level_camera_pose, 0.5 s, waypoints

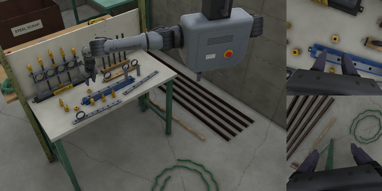R 354 1247 1623, 0 100 0, 2 0 -100, 94. L -429 1135 1455, -17 97 18, 72 0 69, 44. Base. Camera 1260, -3 66 75, 100 5 0
R589812656500600500502500400094 L393784614483597518572500569044 B500500500

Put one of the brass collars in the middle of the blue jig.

L386801621482597518572500569044
